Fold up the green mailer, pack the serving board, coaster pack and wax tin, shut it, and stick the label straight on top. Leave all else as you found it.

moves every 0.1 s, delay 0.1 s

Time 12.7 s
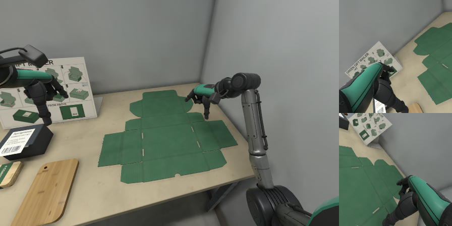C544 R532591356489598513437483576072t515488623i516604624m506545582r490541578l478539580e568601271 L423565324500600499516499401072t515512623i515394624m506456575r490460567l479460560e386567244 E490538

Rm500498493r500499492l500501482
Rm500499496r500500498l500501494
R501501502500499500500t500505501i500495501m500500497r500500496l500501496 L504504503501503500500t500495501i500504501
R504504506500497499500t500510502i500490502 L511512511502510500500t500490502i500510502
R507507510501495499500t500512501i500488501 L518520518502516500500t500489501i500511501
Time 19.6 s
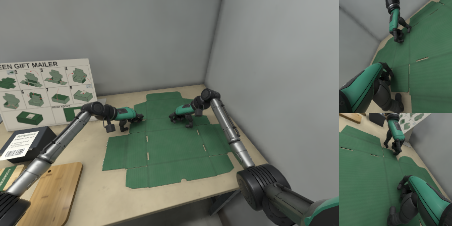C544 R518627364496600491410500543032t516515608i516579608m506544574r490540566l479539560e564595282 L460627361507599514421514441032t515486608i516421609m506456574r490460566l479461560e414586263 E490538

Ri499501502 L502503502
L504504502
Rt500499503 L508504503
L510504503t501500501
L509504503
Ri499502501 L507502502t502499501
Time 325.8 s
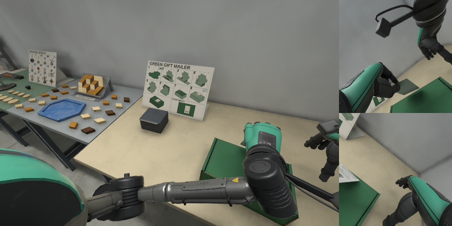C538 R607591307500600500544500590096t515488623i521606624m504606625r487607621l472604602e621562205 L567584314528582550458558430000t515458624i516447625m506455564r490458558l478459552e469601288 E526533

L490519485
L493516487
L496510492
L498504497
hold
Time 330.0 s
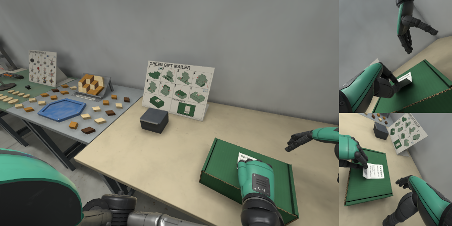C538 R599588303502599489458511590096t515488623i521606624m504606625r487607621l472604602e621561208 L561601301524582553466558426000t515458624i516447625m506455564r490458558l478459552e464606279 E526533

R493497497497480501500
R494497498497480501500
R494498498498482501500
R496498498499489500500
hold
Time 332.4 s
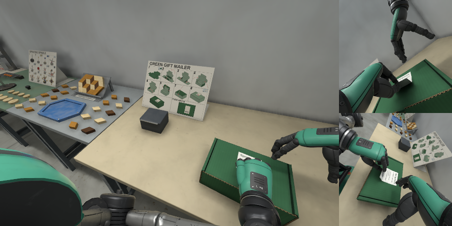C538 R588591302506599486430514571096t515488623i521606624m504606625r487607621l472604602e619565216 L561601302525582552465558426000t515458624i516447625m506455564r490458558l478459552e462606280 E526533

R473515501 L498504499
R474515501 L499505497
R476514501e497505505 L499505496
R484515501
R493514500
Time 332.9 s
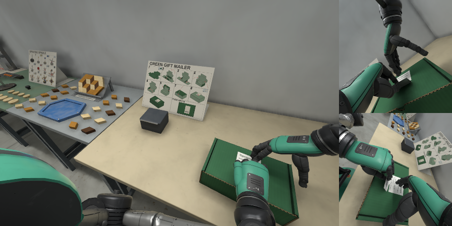C538 R576598302506599486430514570096t515488623i521606624m504606625r487607621l472604602e617568218 L560603302525582552465558426000t515458624i516447625m506455564r490458558l478459552e460607279 E526533

R499514499
R500513499
R500509500
R500506499499500500500
hold
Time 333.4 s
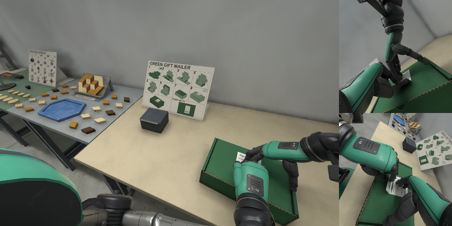C538 R574603303505599487430512571096t515488623i521606624m504605625r487607621l472604602e617570216 L560604302525582552465558426000t515458624i516447625m506455564r490458558l478459552e460607279 E526533

R501504499 L501500500
Rm500502501
hold
hold
hold
Rm500503500
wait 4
Rm500503501
hold
hold
Rm500504500
hold
Lt502495499
Lt501497499i501503499
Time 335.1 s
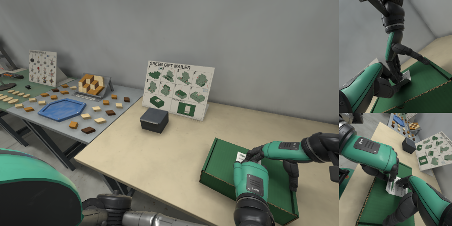C538 R574603303504599488430512571096t515488623i521606624m504606626r487607621l472604602e617570216 L560604302525582552465558426000t515458624i516447625m506455564r490458558l478459552e460607279 E526533

L501499500t500500499i500499500
Rm499505499 L500498500t500501500
L500497500t500502500i499498500
L498496496t501502500i500497500
L496497491t501503500i500496500
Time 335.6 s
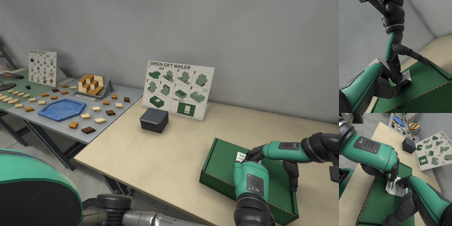C538 R574603303504599488430512571096t515488623i521606624m504606625r487607621l472604602e617570216 L560603302525582552465558426000t514462624i516446625m506455564r490458558l478459552e460607279 E526533

L494497486t500505499i499494500m500502503r500501503l500501502
L493496484t501506499i499495500m500500504r500501504l500500503
Rm498502501 L492492482i499496500m500499504l500501504
Rm497501501 L492487481t501503499m500499504r500500502
L493486485r500500502
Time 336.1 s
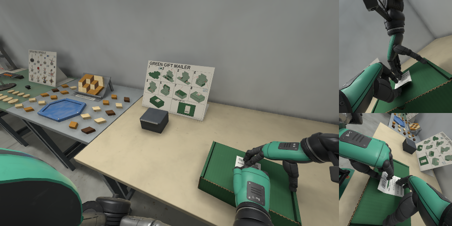C538 R574603302504599488430512570096t515488623i521606624m506609624r487607621l472604602e617570216 L557602295525582552465558426008t515470624i516439625m507455569r490459562l478460556e460608276 E526533

Rm496499501 Lr500500502l500500502
Rm495499502 L498496496t500499500m500500502r500500502
Rm496498502 Lt499499500r500500502e502499502
Rm495497502 Lr500500502l501500501
Lt499498500m500500501
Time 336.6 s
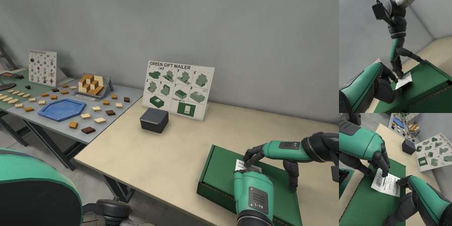C538 R574602303503599489430510570096t515488623i521606624m505609625r487607621l472604602e617570216 L555599293525581552465558427008t516470624i515438625m507455572r490459565l478460558e460608277 E526533

Rm495496502
Lm500501501l500501501
Rm497495502
Lm500501501
Rm498494501
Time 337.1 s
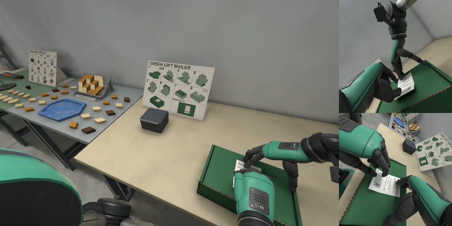C538 R574603303504599488430511570096t515488623i521606624m503609625r487607621l472604602e617570216 L555599292525581552465558427006t515468624i515438625m507456573r490459566l478461559e461608277 E526533

L501500501
Rm498493501
L501500501
Rm499493502
Rm499492502
hold
hold
Rm499491502
hold
hold
R503505499m499490502
hold
hold
Rm499490502
hold
Rm500490502
hold
hold
Rm499490502
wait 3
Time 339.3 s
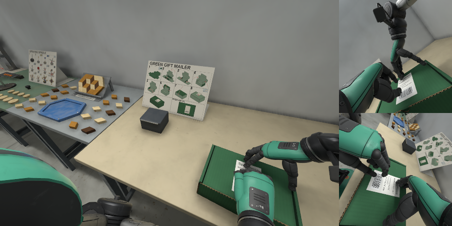C538 R574603303504599488430511571096t515488623i521606624m504605625r487607621l472604602e617570216 L555599292525582552465558426006t515468624i515438625m507457574r490459566l478461559e461608277 E526533

hold
Rm500492501
hold
hold
Rm500493502
Rm500494502
hold
hold
hold
Rm500495501
hold
hold
hold
Rm499496502
hold
hold
hold
Rm500497501
hold
hold
hold
hold
Rm499498501
hold
hold
hold
hold
Rm499498501
hold
Rm499499501
hold
hold
hold
hold
Rm500499501
hold
hold
hold
Rm499500501
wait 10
Rm499500501
hold
hold
hold
Rm500501500
hold
hold
hold
hold
Rm499500501
hold
hold
hold
hold
hold
hold
hold
hold
Rm499500502
hold
hold
hold
hold
Rm499501500
hold
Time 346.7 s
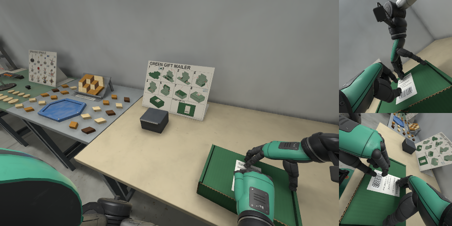C538 R574603303504599488430511571096t515488623i521606624m504606626r487607621l472604602e617570216 L555599292525582552465558426006t515468624i515438625m507457574r490459566l478461559e461608277 E526533

hold
hold
hold
hold
hold
hold
hold
hold
Rm499501500
hold
hold
hold
hold
hold
hold
hold
Rm499501501
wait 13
Rm500500501
L500500501499500501500t500499500i500502500
L500501500494501503500t500496500i500504500
L500503500489501505500i500504500
L500503500486501506500t500496500i500505500
L499503500486502507500t500496500i500505500
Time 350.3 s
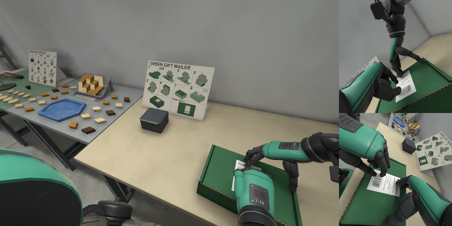C538 R574603303504599488430511571096t515488623i521606624m504606625r487607621l472604602e617570216 L555600292520589542461546421000t515464624i516443626m507457574r490459566l478461559e463608275 E526533

Rm499501501 L499504500486502507500t500496500i501505500
L499505500486501507500t500496500i501505500
L500507500490500505500t500496500
L501509501t500496500
L501511502t500497499i500505498
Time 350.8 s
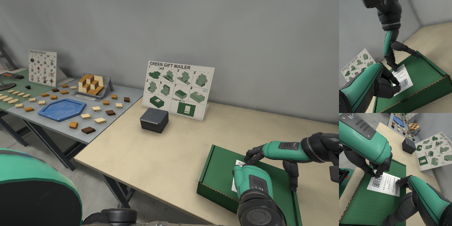C538 R574603303504599488430511571096t515488623i521606624m504606625r487607621l472604602e617570216 L554603291512596524456527415000t515460625i517447626m507457574r490459566l478461559e466608272 E526533

L500511502t501495498i501507498m500500497r500500498l501500498e493500503
L500507501r500500497
L501503501m500500497l501500497
L503502505m500500497r500500497
L505501510r500499498l500499498
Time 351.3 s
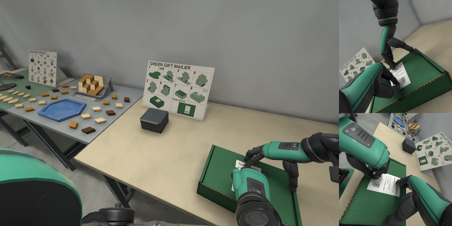C538 R574603303504599488430511571096t515488623i521606624m504606625r487607621l472604602e617570216 L555606292513596525456528415000t515460624i517449626m507456570r490460562l479461556e465609272 E526533

L507501514t501495498i501506498r500499498
L507502515t500496499i500505499m500500498r500499498l500499498
L507502515t501495498i501505498
L507502515t500495498
L507502515t500494498r500500499
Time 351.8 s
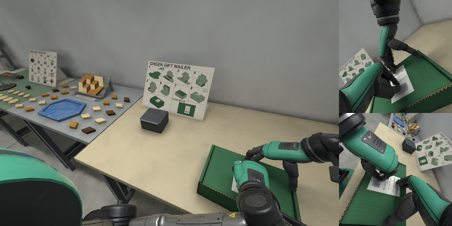C538 R574603303504599488430511571096t515488623i521606624m504607626r487607621l472604602e617570216 L558606298513596524456527415000t515461624i517451625m507456567r490459560l478460554e467608274 E526533

L507502515
L505503511
L503503506t501494498i501502499
hold
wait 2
Lt501494498m500499499
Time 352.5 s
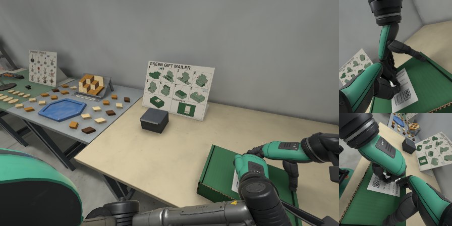C538 R574603303504599488430511571096t515488623i521606624m504606626r487607621l472604602e617570216 L560606301513596524456527415000t514461624i519451625m507456566r490458559l478460553e468607275 E526533

Lr500499499l500500499
Lm500500499
Lm500500499
Rm501500500 Lm500500499r500500499l500499499
Lt500494498m500500499
Li500501499m500500499
Li500501499
hold
Rm500500501 Lt501495497i501501499
R501500501497499499500 L500500502t500495497i501501499
R502494502497497499500 L501496502
R502487504498496499500 L502493503t500498499i500497500
R502482505499496499500 L502494504m500500501r500500501l501501501
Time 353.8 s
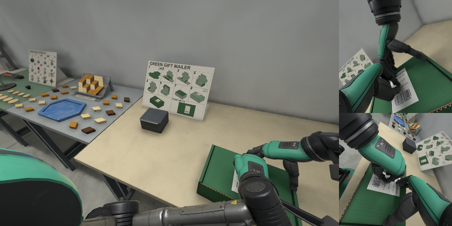C538 R575602303505599486429513569096t515488623i521606624m504607626r487607621l472604602e617569218 L560605301512596524456527415000t514462623i519452625m507456565r490458558l478459552e468607275 E526533

R508480500500497499500 L502497505m500500502r500500502l501501502
R517481492 L502498505
R525482486 L503499506i500497500m500500502
R528483484 L504501508i500497500
R528482485 L504503507i500497500
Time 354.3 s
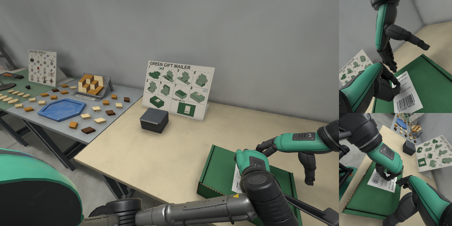C538 R581593301506599487427514567096t515488623i521606624m504607626r487607621l472604602e619566216 L561604304512596524456527415000t515463623i519451625m507456567r490458560l479460554e470606276 E526533

R527482485 L502505504i500498500r500501501
R520486489 L500506501l500500501
R510493494 L499506500
L500505499
R500500500 Lt500495499i500500499
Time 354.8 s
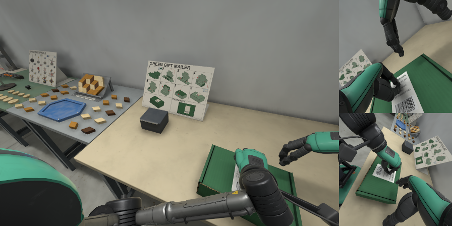C538 R592586295506599487427514567096t515488623i521606624m504607626r487607621l472604602e621561210 L562606306513596525456528415000t515462623i519451625m507456568r490459561l478460555e469606276 E526533

Lt500495499i500501499m500500499r500499498l500500499
Li500501499m500500498l500499498
L500503501m500500498r500499498
Li500500499m500500498r499499498l501500498
Li500500499
Li500500499l500500499
Li500500499
R501500502 Lt500496498i500500499
R501501502 Li500500499
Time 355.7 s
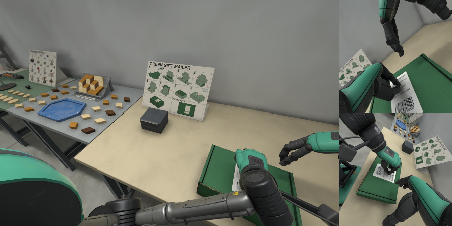C538 R592586295507599486427514567096t515488623i521606624m504607626r487607621l472604602e621561210 L562606305513596524456528415000t514461623i519451625m507456565r490457557l478459552e469606276 E526533

Li500499499
Li500499499
Lt500496499i500499499
Lt500497499i500499499
Li501499499
Li501499499
R500498501501500501500 L499500500t500498499i501498500
R500490501504500502500 L499487499t500508501i500489502m500500502r500500502l501500501e505497505
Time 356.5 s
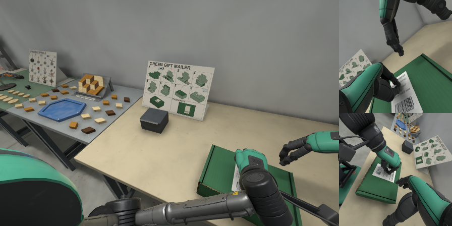C538 R592586295506599487427514567096t515488623i521606624m504607626r487607621l472604602e621561210 L562606305513596524456527415000t514461622i520452625m507456565r490457557l478459552e469606276 E526533

R499482501507500504500 L496474498500501500500t499526502i499471504m500500506r500501504l501501503
R499477501509500504500 L487466500499505501500t500533501i498458502m500502508r500502507l501502506
R498479500509500504500 L475469503497509503500i497468500m499501507
R498486500506500503500 L464472507495513504500t501512499i497480497r500502503l500501504
L457475510494516505500t501503500i498491497r500500502e474495523
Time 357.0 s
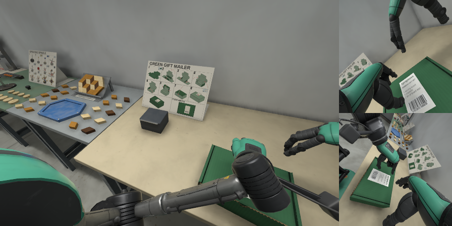C538 R591578296500600500426500568096t515488623i521606624m504607626r487607621l472604602e622560206 L553592306512597520446523419043t514495623i517415629m506457574r490460565l479461558e468605281 E526533

L454476511494517505500t501499501e466487537
L454475512494517505500i499499498e466484537
L455475511494517505500i499502499e473487525
R500500500 L459477509494516505500t500499500e479489518
L474485505496510504500t500499500i500502499e487492512
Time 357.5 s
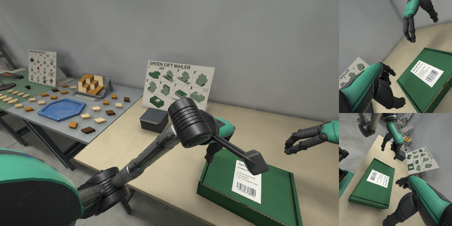C538 R591577296500600500426500567096t515488623i521606624m504607626r487607621l472604602e622560205 L533581310509599509425512435044t515494624i515412626m506457574r490460566l478461559e455600292 E526533

Lt500499500i500501500e495495506
Li500501500
L501501500t500499500i500501500
hold
Lt500499500
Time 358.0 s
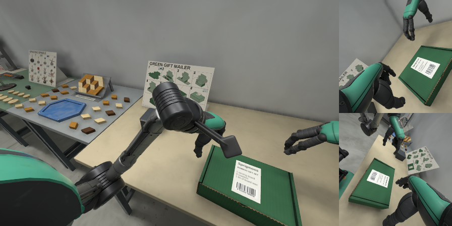C538 R591578296500600500426500567096t515488623i521606624m504607626r487607621l472604602e622560206 L528579311507600506421509439042t515493624i515414626m506457574r490459566l478461559e452598295 E526533

hold
R499499499
hold
hold
hold
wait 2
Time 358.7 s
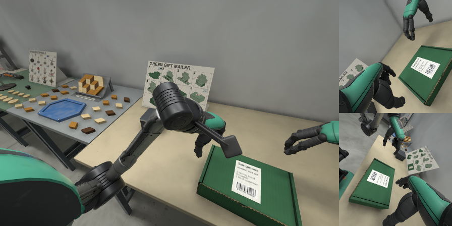C538 R591578296500600500426500567096t515488623i521606624m504607626r487607621l472604602e622560206 L528579311506600506421509439042t515492624i515414626m506457574r490459566l478461559e452598296 E526533

hold
hold
hold
hold
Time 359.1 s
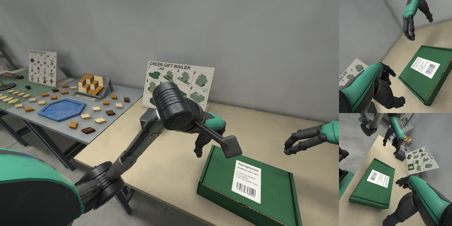C538 R591578296500600500426500567096t515488623i521606624m504607626r487607621l472604602e622560206 L528579311507600506421509439042t515492624i515414626m506457574r490459566l478461559e452598295 E526533

hold
hold
hold
hold
hold
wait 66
done
